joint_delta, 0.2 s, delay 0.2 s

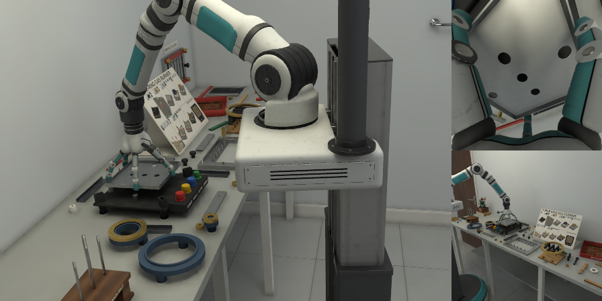R joints 36 55 90 0 34 -26, 529 -344 88, 1 -1 -100, 98 -19 1, 158, tips 0 -111 132, 99 -32 137, 58 85 138, -57 84 138, -98 -33 138. Torso joints 869. Base. Camera 78 1076 735, 11 -92 -37, -99 -8 -8

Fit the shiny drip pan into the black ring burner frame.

R499530488500478501500t500525512i473508511m490472510r510472510l526508510 B500500500
